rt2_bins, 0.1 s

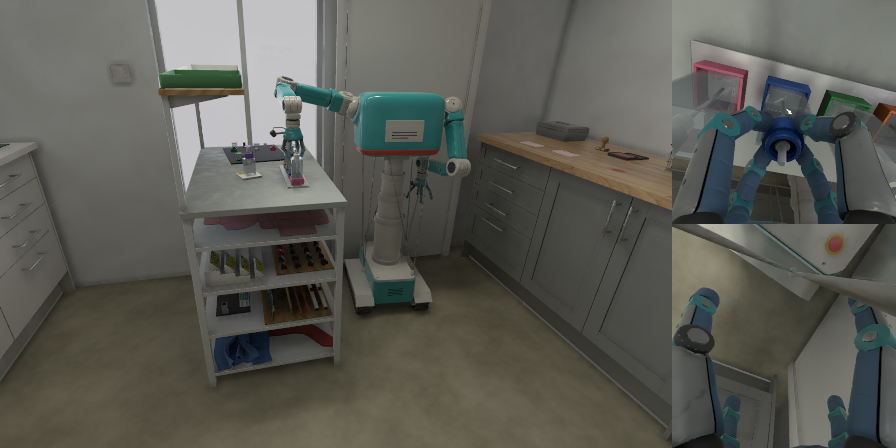R 131 -214 579, -1 0 -100, 98 -21 -1, 126, tips 0 -73 123, 72 0 123, 0 72 123, -72 0 123. L -315 544 952, 0 0 -100, 41 91 0, 26, tips 0 19 122, 21 0 122, 0 -20 122, -19 0 122. Base. Camera -1876 575 1356, 90 -13 -42, -13 -99 2

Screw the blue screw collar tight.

0 128 128 128 128 128 128 0 128 128 128 128 128 128 128 128 128 128 128 128 128 128 128 128 128 131 232 128 136 133 138 128 135 128 118 136 118 128 136 128 128 128
